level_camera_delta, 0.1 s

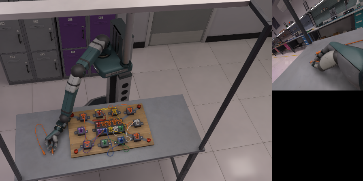R -387 1836 945, 24 39 -89, -96 0 -27, 0, tips 20 37 123, 16 58 125, 6 44 65. Base. Camera 1846, 8 77 63, 100 -10 0

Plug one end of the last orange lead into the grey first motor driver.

R500503500500500500502t499498500i500502500m500500500 B500500500
